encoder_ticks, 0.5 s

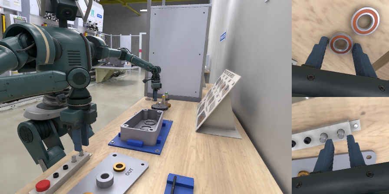R joints 21 68 -28 127 -110 98 -135, 337 -318 61, 0 0 -100, 1 100 0, 24. L joints 78 86 -99 96 -93 69 -147, 371 507 20, 1 0 -100, -39 92 -1, 45. Torso joints 418. Base. Camera 655 -733 338, -27 93 -24, 96 28 3
2291,2825,1728,3493,801,3163,514,24,2940,3029,926,3135,993,2838,372,45,418,0,0,2048

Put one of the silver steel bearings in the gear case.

2290,2826,1729,3493,802,3162,514,24,2954,3040,944,3151,994,2870,375,31,418,0,0,2048
